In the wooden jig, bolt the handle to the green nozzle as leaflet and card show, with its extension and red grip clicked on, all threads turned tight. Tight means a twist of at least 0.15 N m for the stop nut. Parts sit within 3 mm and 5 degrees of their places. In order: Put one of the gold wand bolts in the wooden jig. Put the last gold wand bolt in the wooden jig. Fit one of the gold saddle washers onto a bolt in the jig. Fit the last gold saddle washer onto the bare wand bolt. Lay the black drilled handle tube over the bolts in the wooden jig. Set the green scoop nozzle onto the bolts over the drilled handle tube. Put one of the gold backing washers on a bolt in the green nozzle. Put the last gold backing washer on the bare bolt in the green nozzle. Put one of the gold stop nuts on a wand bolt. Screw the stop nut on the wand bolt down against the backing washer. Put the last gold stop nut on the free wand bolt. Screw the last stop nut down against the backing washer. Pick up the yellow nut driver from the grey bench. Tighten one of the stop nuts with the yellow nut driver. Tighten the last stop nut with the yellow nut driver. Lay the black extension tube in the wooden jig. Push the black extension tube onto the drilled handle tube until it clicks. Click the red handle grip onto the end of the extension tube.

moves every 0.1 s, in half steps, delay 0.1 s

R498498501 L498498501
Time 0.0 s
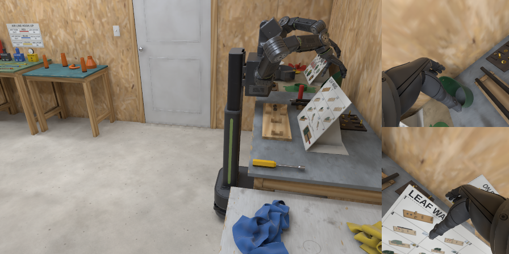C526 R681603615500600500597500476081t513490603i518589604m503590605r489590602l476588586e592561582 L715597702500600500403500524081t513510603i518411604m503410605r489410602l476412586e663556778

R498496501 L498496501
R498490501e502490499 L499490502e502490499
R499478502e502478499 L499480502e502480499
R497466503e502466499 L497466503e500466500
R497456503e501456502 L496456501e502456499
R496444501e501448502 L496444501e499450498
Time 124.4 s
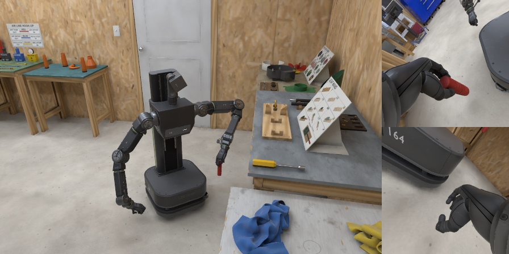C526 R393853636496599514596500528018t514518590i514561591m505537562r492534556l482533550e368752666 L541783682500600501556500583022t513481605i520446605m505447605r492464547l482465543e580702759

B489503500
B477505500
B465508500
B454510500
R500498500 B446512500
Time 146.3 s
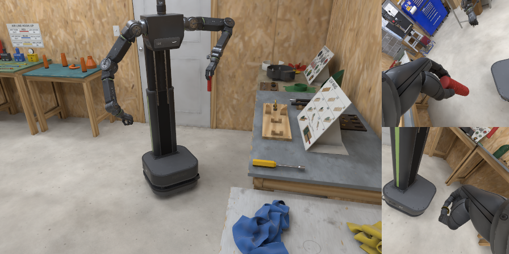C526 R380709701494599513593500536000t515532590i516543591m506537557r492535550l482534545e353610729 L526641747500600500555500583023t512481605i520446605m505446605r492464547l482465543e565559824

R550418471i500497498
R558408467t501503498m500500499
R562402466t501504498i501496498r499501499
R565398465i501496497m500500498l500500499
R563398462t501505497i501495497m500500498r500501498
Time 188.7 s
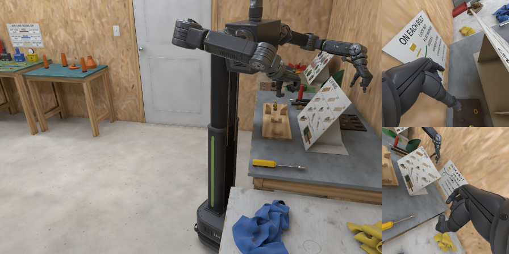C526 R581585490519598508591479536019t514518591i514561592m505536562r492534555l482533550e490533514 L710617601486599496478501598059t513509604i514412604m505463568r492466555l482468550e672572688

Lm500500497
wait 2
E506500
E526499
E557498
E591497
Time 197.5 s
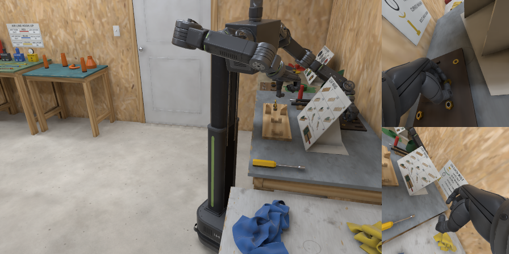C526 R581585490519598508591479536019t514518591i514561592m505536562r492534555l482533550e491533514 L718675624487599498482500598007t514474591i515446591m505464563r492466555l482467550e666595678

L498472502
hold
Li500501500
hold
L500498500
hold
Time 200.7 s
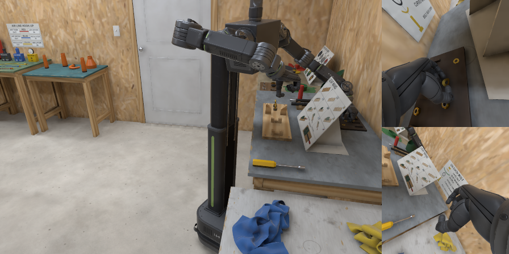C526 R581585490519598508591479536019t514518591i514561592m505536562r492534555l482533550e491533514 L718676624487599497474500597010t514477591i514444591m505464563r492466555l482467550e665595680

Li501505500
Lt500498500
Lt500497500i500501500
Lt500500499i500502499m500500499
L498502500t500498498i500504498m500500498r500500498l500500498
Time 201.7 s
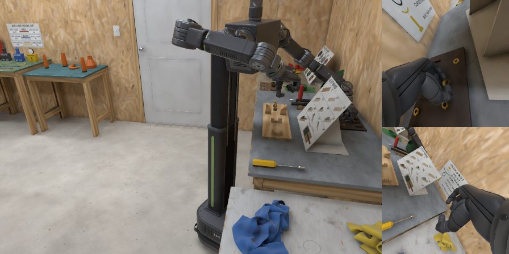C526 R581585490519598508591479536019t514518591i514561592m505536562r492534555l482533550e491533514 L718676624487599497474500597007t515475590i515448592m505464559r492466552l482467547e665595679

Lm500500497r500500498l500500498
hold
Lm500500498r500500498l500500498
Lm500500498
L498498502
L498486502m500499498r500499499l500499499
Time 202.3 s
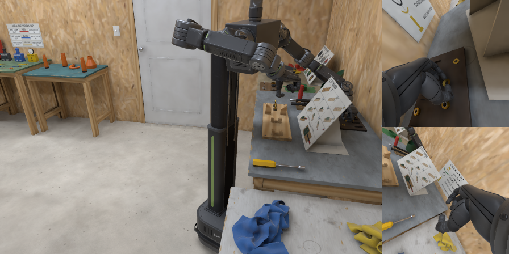C526 R581585490519598508591479536019t514518591i514561592m505536562r492534555l482533550e491533514 L718676624487599497474500597007t515475590i515448592m505463555r492466549l482467544e665595680

L498472504498500500500t500495498i501506497
L489456516494500498500t500497499i501504499
L479448533488500496500t500498499i501503499m500500501r499499500l500499500
L466446555480502493500m500500502r499499501l500500501
L456446570476502491500t500497498i500504498
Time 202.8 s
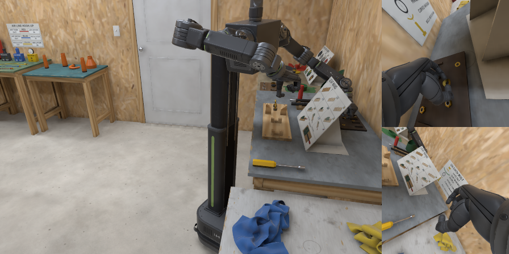C526 R581585490519598508591479536019t514518591i514561592m505536562r492534555l482533550e490533514 L717670626488599494474503597007t515476591i515449592m505463553r492465548l482466544e664590686

L449450580474504491500t500496498
L447452584476504491500t500495498i501505497r500500499l500500499
L447454584478502493500i501506497m500500499r500499498l500499499
L447456584480502493500t500494498
L447456584482502495500t500494497m500500498l500499499e460434555
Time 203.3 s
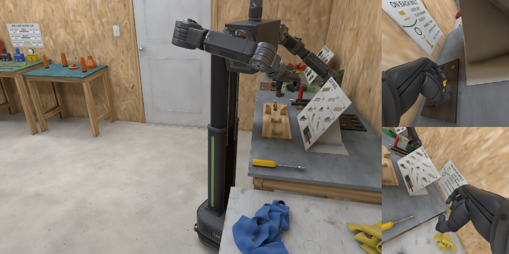C526 R581585490519598508591479536019t514518591i514561592m505536562r492534555l482533550e491533514 L707659642494597478477520595007t515475591i515449592m505463555r491465548l482466544e656578705

L445458582484502495500t500493497i501507497e452446550
L445458582486502496500e430468552
L443458584490502496500e412490551
L443460588492502496500e392508548
L439466588e385522540
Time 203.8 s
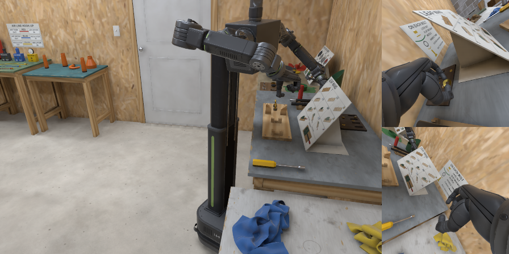C526 R581585490519598508591479536019t514518591i514561592m505536562r492534555l482533550e491533514 L696651659498594467479532592007t514475591i515449592m505463553r491464547l481465543e644568716

L433486580e389530528
L424506563e397534516
L413518537502500502500e396536508
L404520513504500504500e390538500
L398516498508500504500e382540492
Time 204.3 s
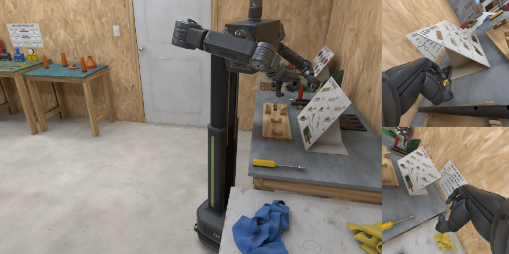C526 R581584490519598508591479536019t514518591i514561592m505536562r492534555l482533550e491533514 L681648673499594465479534592007t514475591i515449592m505463553r491464547l481465543e620574722

L396508490510498504500e376536484
L394504486512498504500e375532476
L394502484514498506500e375530466
L396500484516498509500t501497499i501503499e377530456
L397500482518498509500t500503503i499498503m500501507r500502506l501502505e382526446
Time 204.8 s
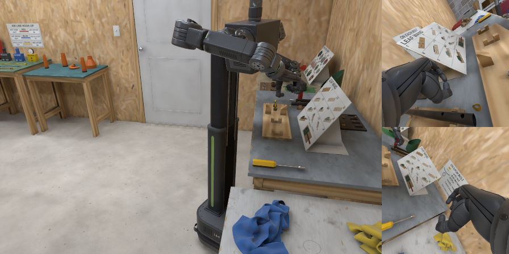C526 R580585490519598508591479536019t514518591i514561592m505536562r492534555l482533550e491533514 L659650672497596472477526594000t515469588i516455589m505463553r491464547l481465543e594581719

L426498487514500506500t500499503i500501503m500501510r500502508l501503507e415518457
L460500493t500498502i500502502
Lt500495500
L500502502500500502500t500495500
Lt500499499i500502499
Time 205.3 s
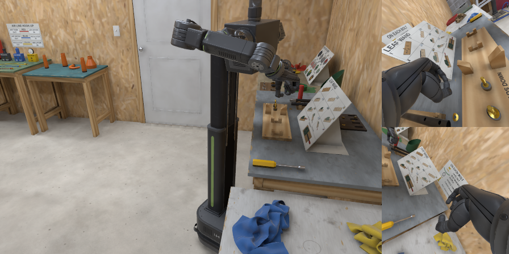C526 R580585490520598508591479536019t514518591i514561592m505536562r492534555l482533550e491533514 L644650669493598481476517596000t515467591i516457592m505464562r491466555l482468550e578585711

Lt500498498i500503498m500500498r500500499l500499499
Lt500498498i500504498r500500498l500499498
Lt501497499i500502499
Lt511492499i499496503m500501504r500501500l501500499
Lt528482497i497465510m499490530r500500517l501502506
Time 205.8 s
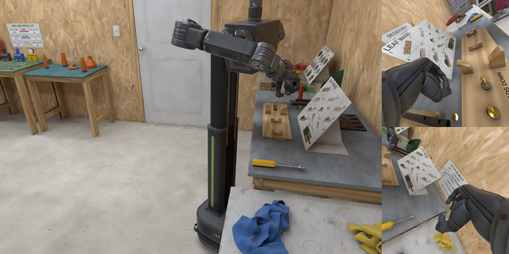C526 R580585490519598508591479536019t514518591i514561592m505536562r492534555l482533550e491533514 L644650670493598481476517596000t515467590i516458592m505464560r491466553l482467548e578585712

Lt535470489i500437501m497452545r497477543l498494527
Lt528463480i505435489m497414523r493433540l490465539
Lt509462474i508456481m500422500r494417514l483433519
Lt497473480i507483489m501455484r497437490l485437498
Lt496487489i503497497m501488492l491465488
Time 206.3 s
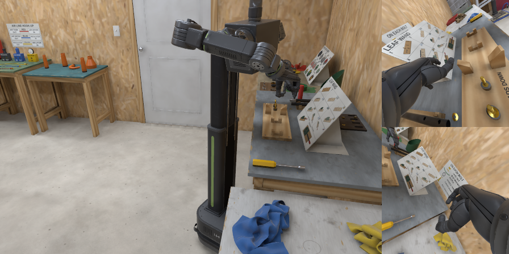C526 R580585490519598508591479536019t514518591i514561592m505536562r492534555l482533550e491533514 L644650670493598481476517596027t556427573i518388589m502389600r486410601l472437588e578585712

Lt498501501i498511510m500505503r501495496l497491494
Lt496512508i493536521m499538514r501523512l500508505
Lt488524511i494561520m500574498r503561509l507539511
Lt479534506i496560511m502573471r505578478l515562492
Lt473537497i499543500m503547459r505557457l514554469
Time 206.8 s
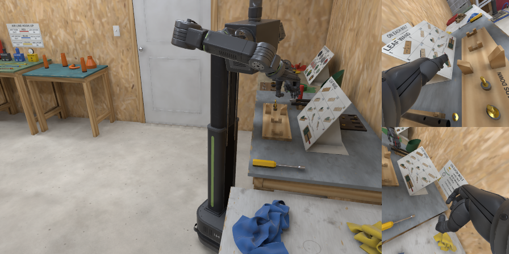C526 R580585490519598508591479536019t514518591i514561592m505536562r492534555l482533550e491533514 L644650670493598481476517596000t546425571i515415606m502417605r487410600l467414584e578585712

Lt481526495r503524464l514527467
Lt488515495i500508498l506505481
Lt494505498i500503499m500501496r500501495l501501493
L502502500502502500500i500503499r500500496l501500496
L508510504510512496500t498501499l500500497e512514498
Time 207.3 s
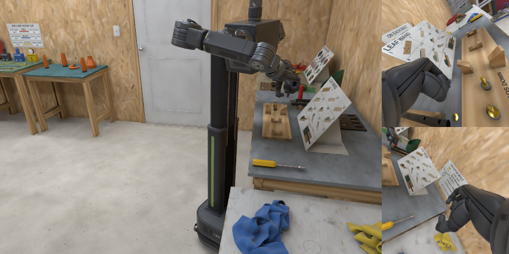C526 R580585490519598508591479536019t514518591i514561592m505536562r492534555l482533550e491533514 L644650670493598481476517595000t519462568i514458605m505464564r492467559l481468553e578585712

L516518507520524495500r500499498e526524499
L522524509526532493500
L524526509528534491500
L522526511528534491500
L522526511528534491500
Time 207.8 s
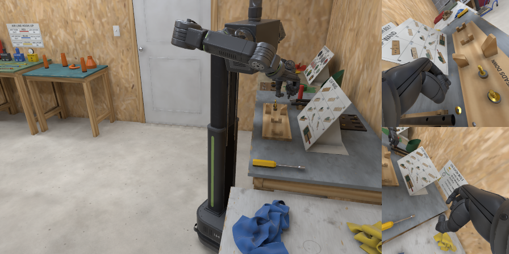C526 R580585490519598508591479536019t514518591i514561592m505536562r492534555l482533550e491533514 L647654671495600495492505600000t517463567i514460605m505464563r492466555l481468550e583588712

L522526511528534491500
L520528511528534491500
L520528509528534491500
L520528511528534493500
L518532515524528493500
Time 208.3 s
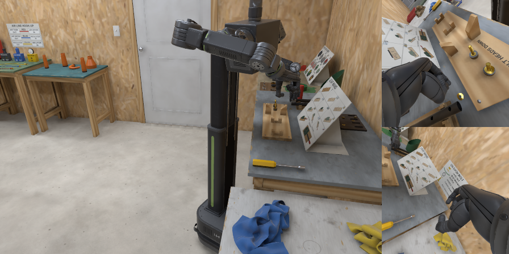C526 R580585490519598508591479536019t514518591i514561592m505536562r492534555l482533550e491533514 L652660674503599516517484597000t517463567i514460605m505464563r492466555l481468550e595587716

L515538521520522495500
L513546526
L509548528
L505534520
hold
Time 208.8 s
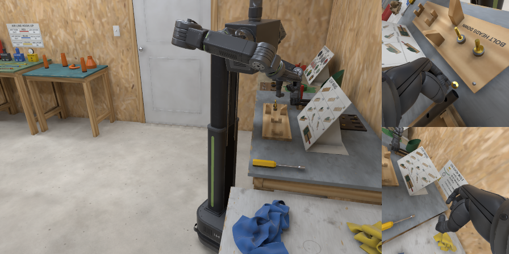C526 R581585490519598508591479536019t514518591i514561592m505536562r492534555l482533550e491533514 L656669679509596528530471591000t517463567i514460605m505464563r492466555l481468550e602589716

hold
hold
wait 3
L502502500
hold
L502502500500502500500
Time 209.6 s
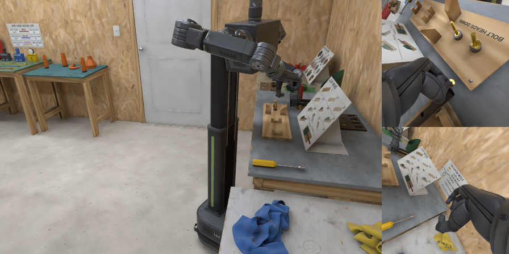C526 R580585490519598508591479536019t514518591i514561592m505536562r492534555l482533550e491533514 L656671680509596528530471591000t517463567i514460605m505464563r492466555l481468550e602590716

hold
hold
hold
L498502502
L498506504
L498510504
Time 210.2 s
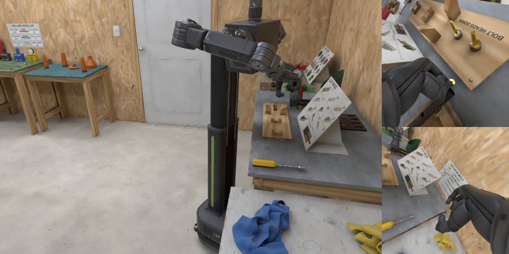C526 R580585490519598508591479536019t514518591i514561592m505536562r492534555l482533550e491533514 L656671680510596528531471590000t517463567i514460605m505464563r492466555l481468550e603590716

L500514504
L500514502
L500498502
L502496502
hold
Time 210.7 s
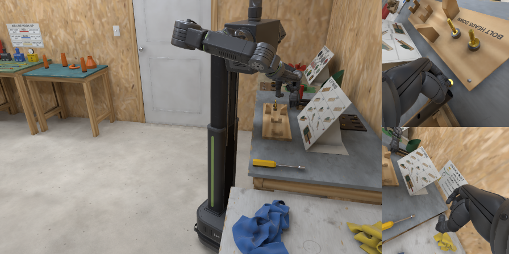C526 R580585490519598508591479536019t514518591i514561592m505536562r492534555l482533550e491533514 L656672680510595528531470590000t517463567i514460605m505464563r492466555l481468550e602591716

hold
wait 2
L500500500502498500500
L500500500512494496500
L498500498524488493500
L498500496530486491500
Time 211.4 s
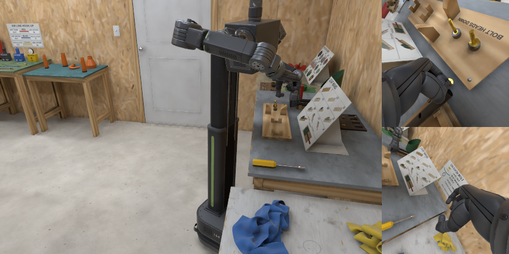C526 R580585490519598508591479536019t514518591i514561592m505536562r492534555l482533550e491533514 L656672681510595530530469590000t517463567i514460605m505464563r492466555l481468550e602590716

L500500494528486491500
L500504496518490495500
L500510498
L500514500
L500514502
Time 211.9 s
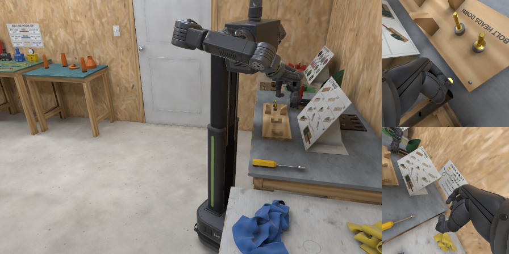C526 R580585490519598508591479536019t514518591i514561592m505536562r492534555l482533550e491533514 L656673680511588546520452586000t517463567i514460605m505464563r492466555l481468550e602593714

hold
hold
hold
Li500499500
hold
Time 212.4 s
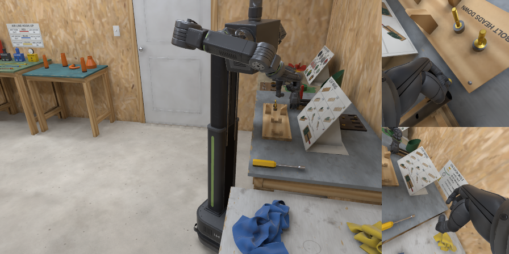C526 R580585490519598508591479536019t514518591i514561592m505536562r492534555l482533550e491533514 L656674680511588546520452585000t517463567i515461604m505464563r492466555l481468550e602593714

Li500498501
Li500499500
L500500496
L500500488i500501500
L501500480i500500501
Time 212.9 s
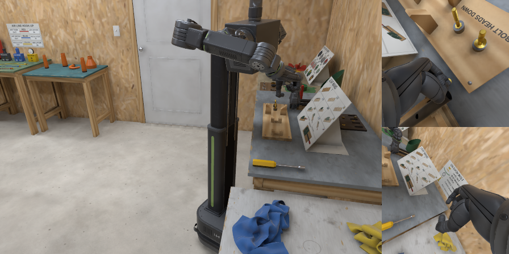C526 R580585490519598508591479536019t514518591i514561592m505536562r492534555l482533550e491533514 L656674680511588546520452585000t517463567i515461604m505464563r492466555l481468550e602593714

L501502478i500501500
L503502476i500499500
L503502476
L501500476i500499500
L501500476
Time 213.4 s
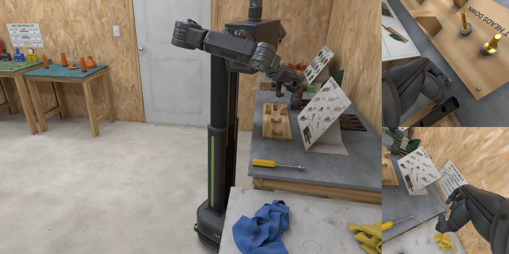C526 R580585490519598508591479536019t514518591i514561592m505536562r492534555l482533550e491533514 L656675675511588547520452585000t517463567i515462604m505464563r492466555l481468550e603596712

L501500476i499496501
L501502476i499497501
L503502476i499495502
L503502476i500498501
L501500476
